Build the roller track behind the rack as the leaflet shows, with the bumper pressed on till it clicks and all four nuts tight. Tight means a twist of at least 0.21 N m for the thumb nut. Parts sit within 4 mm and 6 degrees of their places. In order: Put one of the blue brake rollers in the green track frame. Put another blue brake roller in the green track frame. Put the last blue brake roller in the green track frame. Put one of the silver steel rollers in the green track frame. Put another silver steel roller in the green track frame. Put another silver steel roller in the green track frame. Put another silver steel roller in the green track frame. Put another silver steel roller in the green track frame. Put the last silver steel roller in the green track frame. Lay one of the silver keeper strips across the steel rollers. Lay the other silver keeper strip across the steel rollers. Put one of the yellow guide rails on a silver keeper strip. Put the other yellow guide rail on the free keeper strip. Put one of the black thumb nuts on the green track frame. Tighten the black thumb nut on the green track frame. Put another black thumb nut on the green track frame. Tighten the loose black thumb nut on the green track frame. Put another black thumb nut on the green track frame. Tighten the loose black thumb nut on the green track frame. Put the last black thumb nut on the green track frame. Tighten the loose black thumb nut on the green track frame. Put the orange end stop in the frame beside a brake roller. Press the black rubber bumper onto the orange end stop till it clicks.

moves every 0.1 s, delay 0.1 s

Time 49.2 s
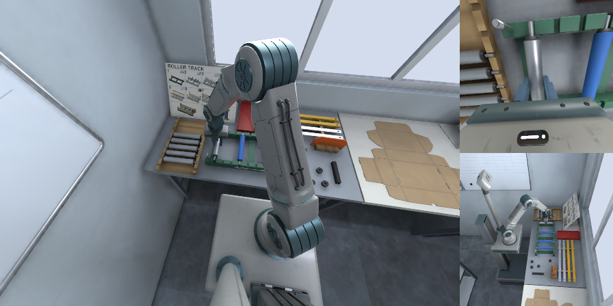C559 R485672367501600499599499486027e517545321

R501507500
R501511500
R500511500
R500508500
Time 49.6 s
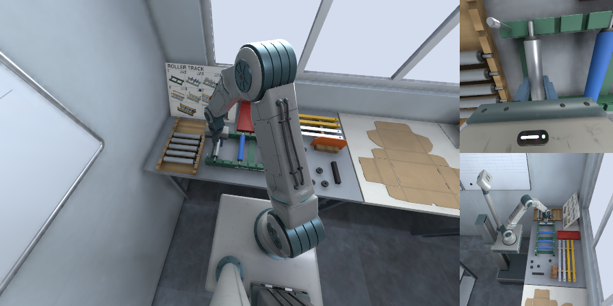C559 R486675367500600499599500486027e517546323

hold
hold
hold
R500500500500500500514
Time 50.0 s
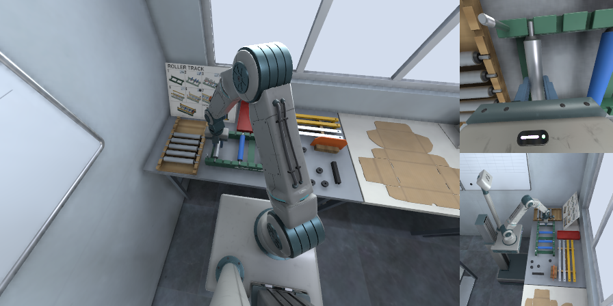C559 R486677367500600499599500486027e516548324

R500500500500500500505
hold
hold
R501494499
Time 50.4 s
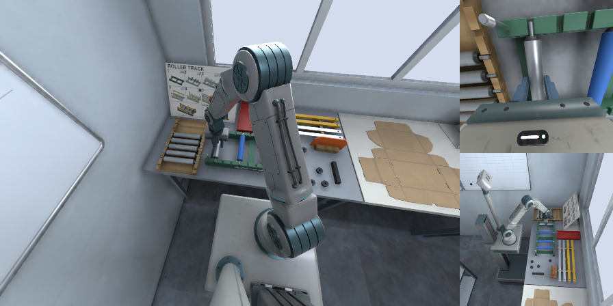C559 R486677367500600499599500486032e516548324

R501485499
R500471500
R500457500
R492454497500494500500
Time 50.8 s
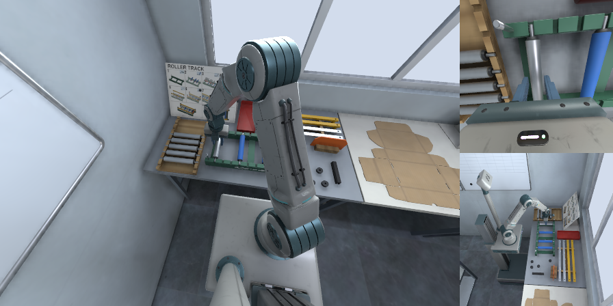C559 R486671367500600499599500486032e518544321

R480463491500482500500
R469479487500473499500
R465491486500469499500
R464498485500467500500
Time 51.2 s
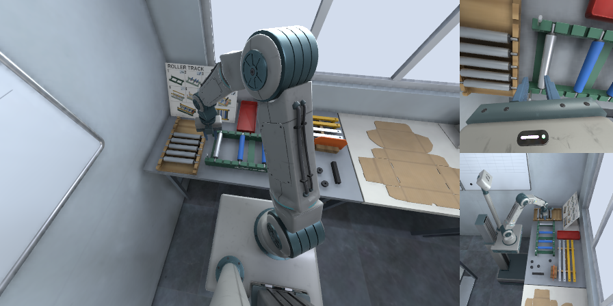C559 R477655363501600500599499514032e519538313

R463500485500467500500
R463501485500467500500
R462501485500467500500
R463501485500467500500
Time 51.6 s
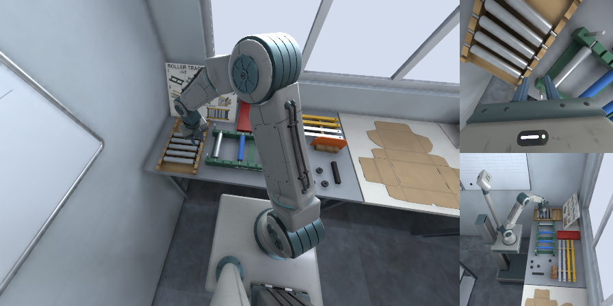C559 R461655357501600500582499558032e515540314

R463500485500467500500
R464500485500467500500
R465501485500468500500
R468507487500472500500
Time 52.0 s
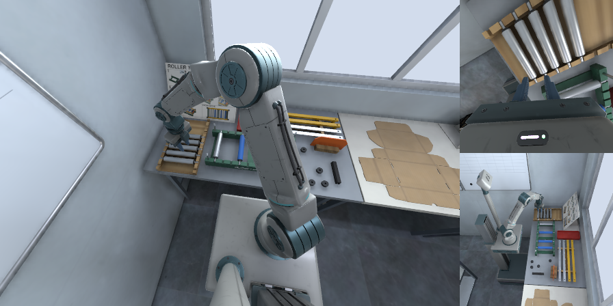C559 R446656351501600500545500589032e509544317

R473517489500476500500
R481525492500483500500e486521513
R489531496500490500500e488520513
R495528498500495501500
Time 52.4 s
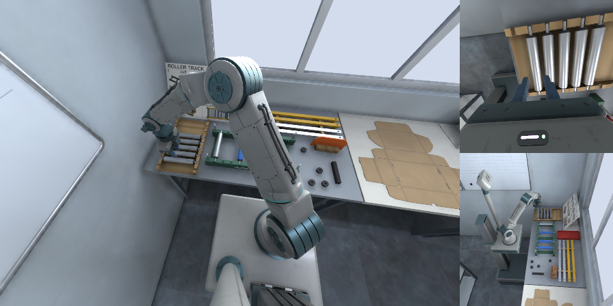C559 R436663347501600500516500599032e502551321

R498521499
R500512500
R501505500
hold
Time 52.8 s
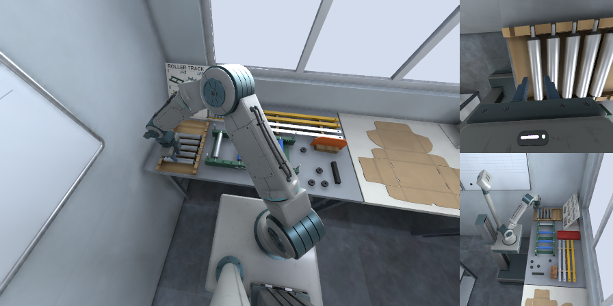C559 R435671347501600500513500599032e499557324

hold
hold
R500508501
R500515501
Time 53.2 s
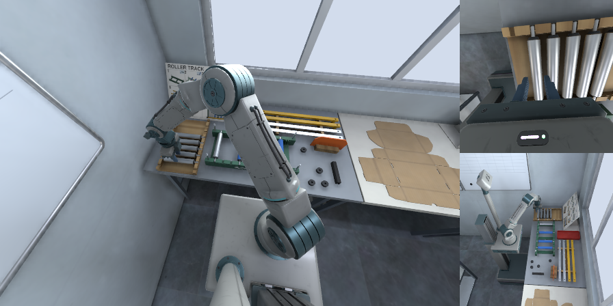C559 R435672347500600500513500599032e499557324

R500519501499501500500
R500518500
R500516499
R500513499
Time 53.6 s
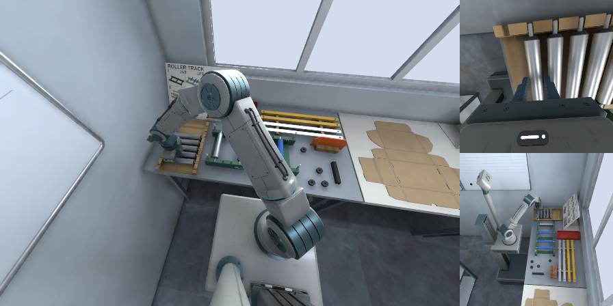C559 R435678347501600499514501599032e497561326

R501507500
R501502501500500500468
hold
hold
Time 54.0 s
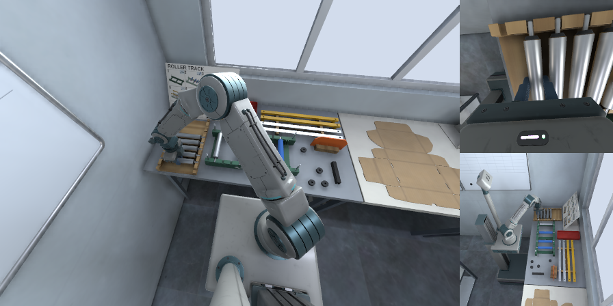C559 R435682347501600499514501599027e496563327

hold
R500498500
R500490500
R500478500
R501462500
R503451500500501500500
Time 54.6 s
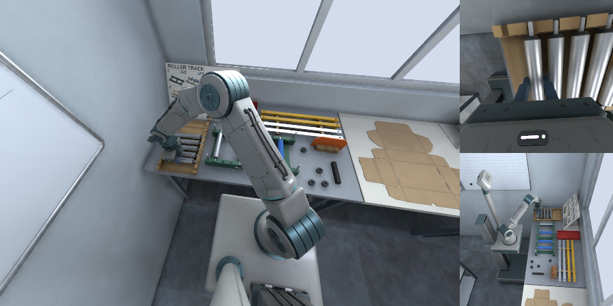C559 R435678347501600499514501599028e497561326

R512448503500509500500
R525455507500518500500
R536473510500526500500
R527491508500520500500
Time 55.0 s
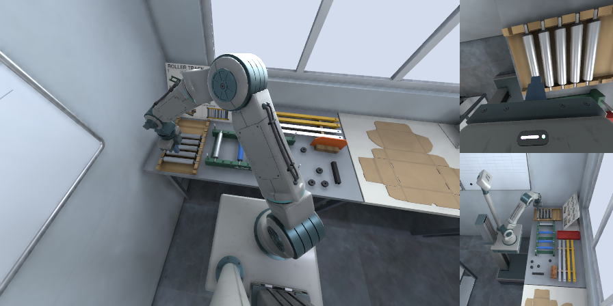C559 R440658349500600500526500597000e506548320

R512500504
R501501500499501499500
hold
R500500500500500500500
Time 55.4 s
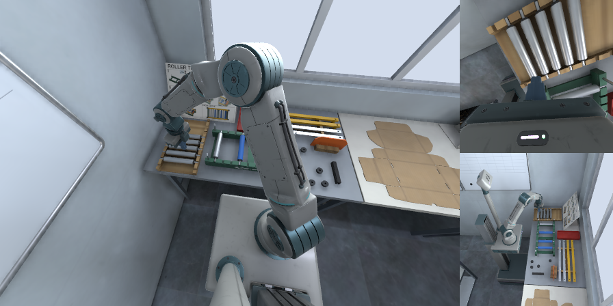C559 R447656350500600499543500590000e510545317

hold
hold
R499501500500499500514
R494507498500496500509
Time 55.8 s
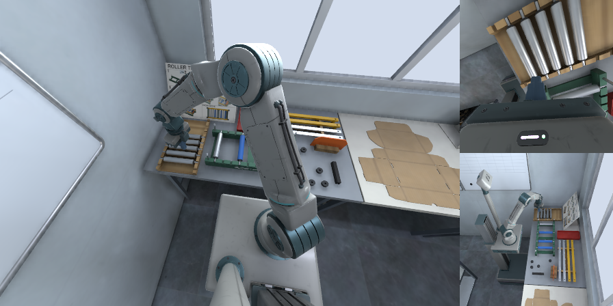C559 R447656351500600499543500590000e510545318

R488514496500491500520
R482520494500487500500
R480522494500485500517
R480523494500485500500
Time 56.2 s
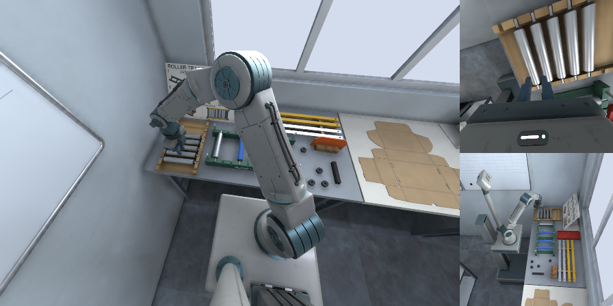C559 R441662349501600499530501595031e506549320

R482521494500487500500
R488517496500491500500
R494513498
hold
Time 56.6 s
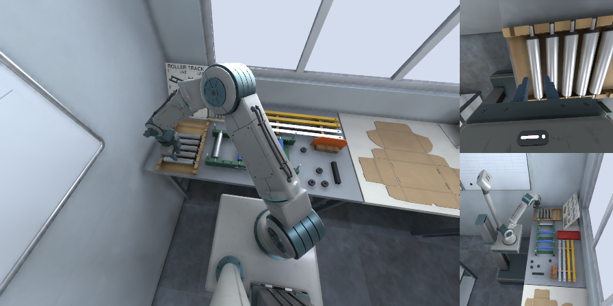C559 R435670347501600499514501599031e500556323

hold
hold
hold
R500508500500499501500
R501516500501499501500
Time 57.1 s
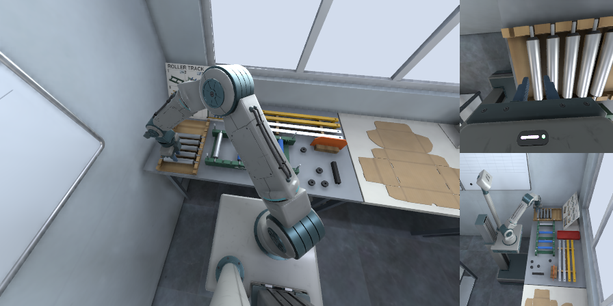C559 R435671347501600499514501599031e499557324

R501520500
R500519499
R500516500
R500513500
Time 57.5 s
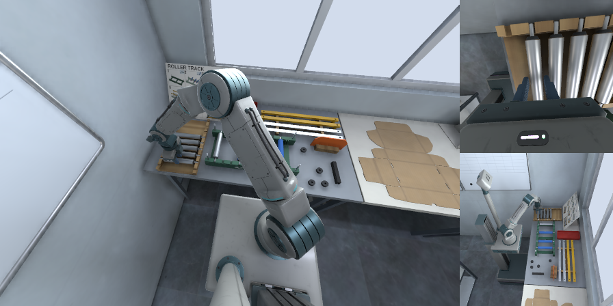C559 R435678347500600500513500599031e497560325

R500507500500500500500
R500502500500500500470
hold
hold
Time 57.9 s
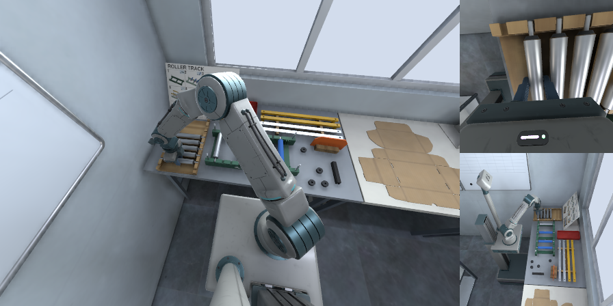C559 R435682347500600500513500599027e495562326

hold
R500498500
R500490500
R501478499
R501461499
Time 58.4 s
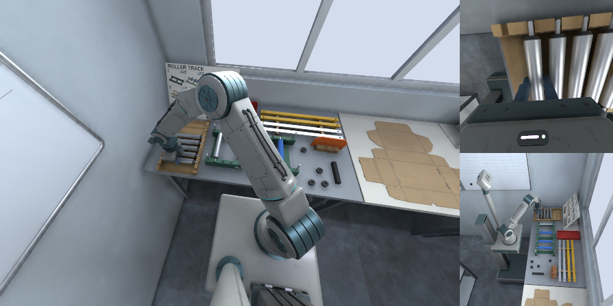C559 R435680347500600500513500599027e496562325

R503449500500502500500
R513448504500509500500
R525455507500518500500
R536473512499526500500
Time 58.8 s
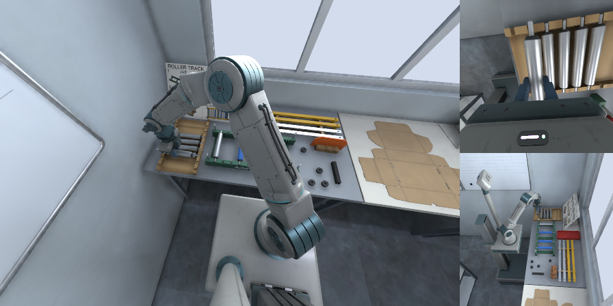C559 R438660348500600500522500598027e503551321

R542489514499531500500
R545499514499533500500
R545500514500534500500
R545499514500534499500
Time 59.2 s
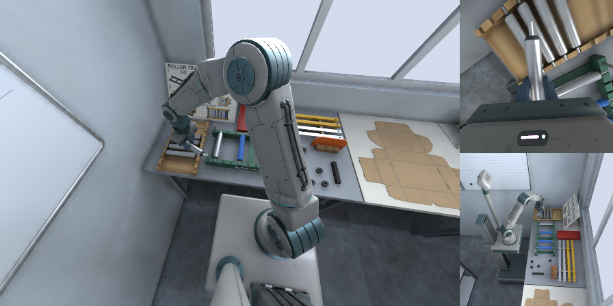C559 R456656353500600500562501579027e512542316

R545499514500534499500
R545499515500533500500
R546499514500533500500
R546500514499533500500
